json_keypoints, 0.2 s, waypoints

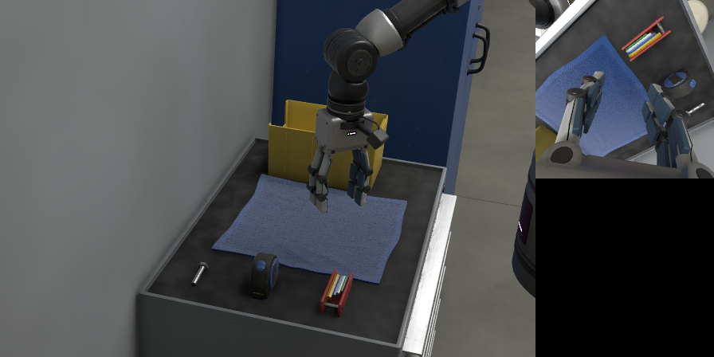R 494 305 168, 0 0 -100, 76 65 0, 62. Camera 254 1658 918, 23 -85 -47, -96 -28 4
{"arm": {"points": [493.8, 304.8, 287.6, 462.6, 277.9, 167.5, 525.6, 331.1, 167.6]}}

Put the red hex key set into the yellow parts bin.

{"arm": {"points": [478.7, 360.3, 263.4, 441.2, 344.6, 143.2, 517.5, 375.7, 143.6]}}
